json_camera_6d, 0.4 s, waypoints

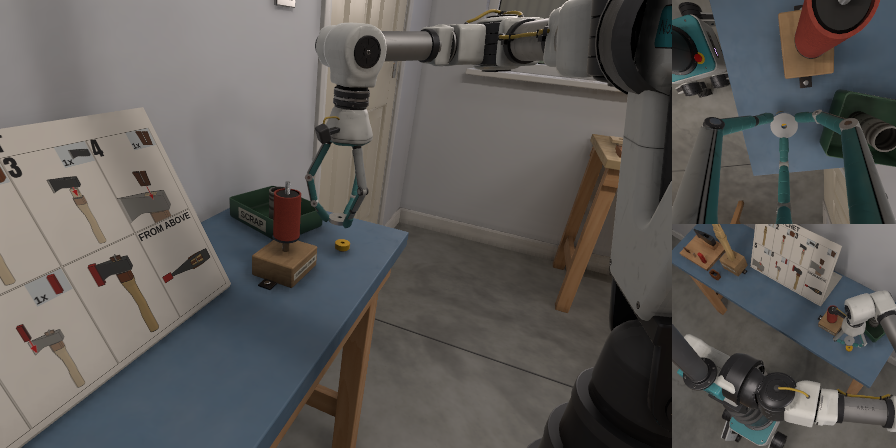R 8 -14 775, -8 90 43, -48 -41 78, 36, tips 0 -24 199, 21 12 199, -21 12 199. Camera 392, 8 -90 -43
{"arm": {"position": [0.008, -0.014, 0.775], "rotation": [-0.874, 0.140, -0.465, -0.479, -0.410, 0.776], "gripper": 0.036, "thumb": [0.000, -0.024, 0.199], "index": [0.021, 0.012, 0.199], "middle": [-0.021, 0.012, 0.199]}}

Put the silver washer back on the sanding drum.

{"arm": {"position": [-0.041, -0.093, 0.680], "rotation": [-0.875, 0.143, -0.463, -0.478, -0.409, 0.777], "gripper": 0.021, "thumb": [0.000, -0.014, 0.196], "index": [0.009, 0.005, 0.195], "middle": [-0.008, 0.005, 0.196]}}
